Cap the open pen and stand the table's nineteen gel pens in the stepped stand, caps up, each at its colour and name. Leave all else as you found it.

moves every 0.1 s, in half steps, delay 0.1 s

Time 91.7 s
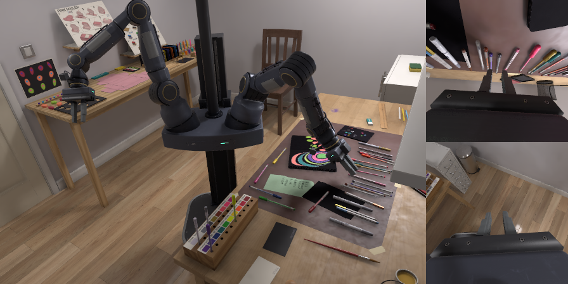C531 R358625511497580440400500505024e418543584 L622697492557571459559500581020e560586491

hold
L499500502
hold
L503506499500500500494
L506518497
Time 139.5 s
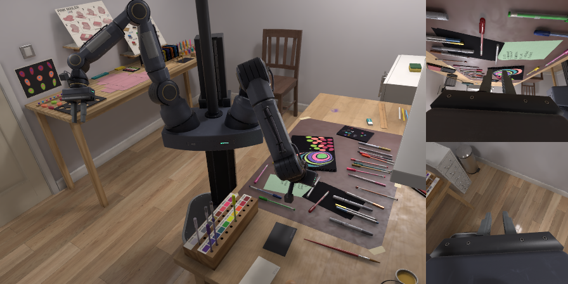C531 R358625511497580440400500505024e418543584 L566681469542571557419500559020e524585487

L490468488
hold
L502498501
hold
L504502505
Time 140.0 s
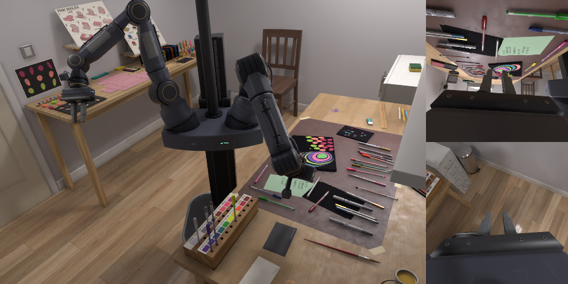C531 R358625511498580440400500505024e418543584 L564675466541570558419500559020e523582489

L513514518
L522528532
L527550539
L526568536
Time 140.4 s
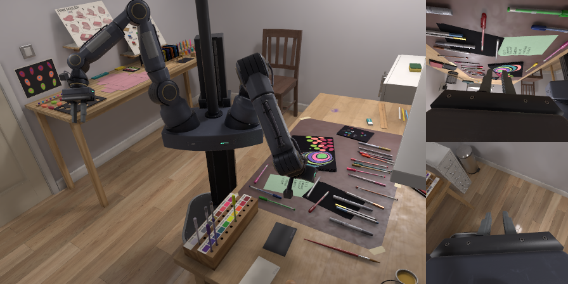C531 R358625511498580440400500505024e418543584 L566677468541570558419500559020e524582489

L521572529
L514568521e499542479
L509554514e498538483
L506538510
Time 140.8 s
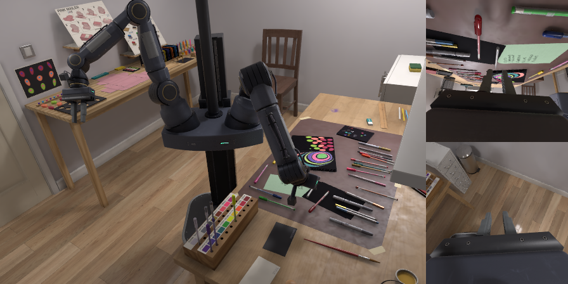C531 R358625511498580440400500505024e418542584 L571693475541570558419499559020e525590485

L504520505
hold
hold
hold
